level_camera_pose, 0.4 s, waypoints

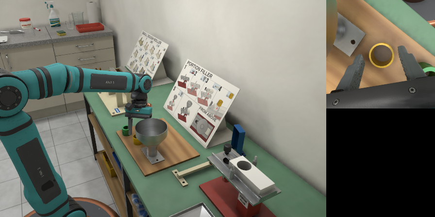R -120 693 975, -7 94 -34, -98 0 21, 58. Camera 755, 0 50 86, 100 1 0
R470673494493594466402500521058

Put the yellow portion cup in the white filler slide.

R470676493
